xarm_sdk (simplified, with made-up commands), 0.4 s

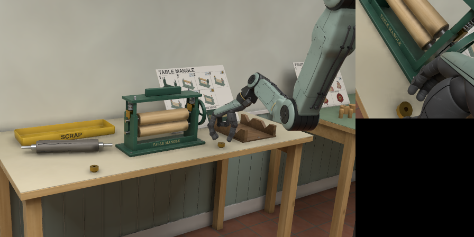R 362 -515 46, 0 0 -100, 94 -34 0, 40, tips 19 27 149, 31 86 150, 8 86 150, -14 49 79. Base. Camera 368 1101 558, 11 -96 -27, -99 -12 5
arm.set_servo_cartesian([362.1, -514.8, 46.5, 179.9, -0.1, 70.0])
arm.set_gripper_position(295)
arm.move_thumb(19.2, 26.9, 148.8)
arm.move_index(30.8, 85.9, 149.5)
arm.move_middle(8.0, 85.9, 149.9)
arm.move_ring(-13.7, 48.8, 79.2)
base.move(0.0, 0.0, 0.0)

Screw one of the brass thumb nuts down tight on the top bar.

arm.set_servo_cartesian([361.8, -514.7, 28.9, 179.9, -0.1, 70.0])
arm.set_gripper_position(262)
arm.move_thumb(19.2, 31.4, 148.8)
arm.move_index(30.8, 83.9, 149.5)
arm.move_middle(8.0, 82.4, 149.8)
arm.move_ring(-13.8, 48.8, 79.3)
base.move(0.1, 0.0, 0.0)
